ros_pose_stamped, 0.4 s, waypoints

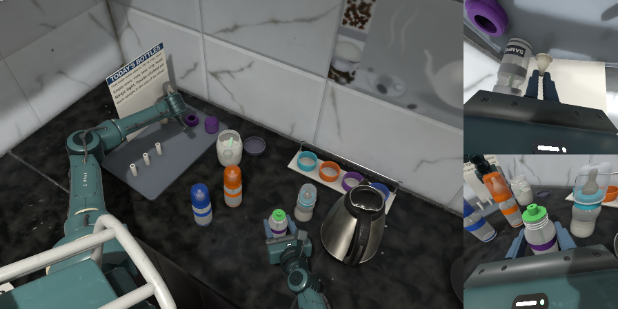R 501 217 69, 25 93 -26, 97 -26 0, 54. L 364 783 77, -7 70 -71, -99 -11 -1, 10. Base. Camera 167 -205 998, 27 58 -77, 89 -45 -2
right_pose: {position: {x: 0.5011, y: 0.2171, z: 0.0690}, orientation: {x: -0.630, y: -0.485, z: -0.481, w: 0.370}}
right_gripper: {position: 0.0536}
left_pose: {position: {x: 0.3636, y: 0.7833, z: 0.0771}, orientation: {x: -0.691, y: 0.616, z: 0.279, w: 0.257}}
left_gripper: {position: 0.0102}
base: {forward: 0.0000, left: 0.0000, turn_left: 0.000}

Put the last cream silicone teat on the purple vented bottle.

right_pose: {position: {x: 0.5011, y: 0.2170, z: 0.0690}, orientation: {x: -0.630, y: -0.485, z: -0.480, w: 0.370}}
right_gripper: {position: 0.0458}
left_pose: {position: {x: 0.3648, y: 0.6898, z: 0.1348}, orientation: {x: -0.627, y: 0.679, z: 0.255, w: 0.285}}
left_gripper: {position: 0.0078}
